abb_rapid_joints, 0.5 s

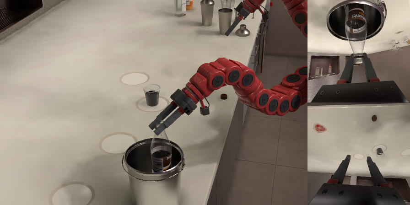R joints -63 33 16 11 0 -36 -9, 654 271 303, 45 36 -82, -63 78 0, 52. L joints 74 25 12 18 12 -30 0, 138 923 285, 3 84 -54, -100 4 0, 26. Torso joints 622. Camera -904 1439 1028, 78 -39 -49, -47 -88 -5
T_ROB_R: MoveAbsJ [-63.4,33.2,16.3,11.1,0.1,-35.8,-9.1], vmax, fine, tool0;
T_ROB_R: g_MoveTo 52.4;
T_ROB_L: MoveAbsJ [73.9,25.0,12.4,17.8,11.8,-29.9,-0.3], vmax, fine, tool0;
T_ROB_L: g_MoveTo 26.0;
Set_torso [622.0];

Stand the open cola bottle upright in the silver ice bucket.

T_ROB_R: MoveAbsJ [-63.5,33.2,16.3,11.2,0.2,-35.9,-9.1], vmax, fine, tool0;
T_ROB_L: MoveAbsJ [71.0,32.4,11.8,13.1,3.9,-30.7,-6.0], vmax, fine, tool0;
T_ROB_L: g_MoveTo 23.1;
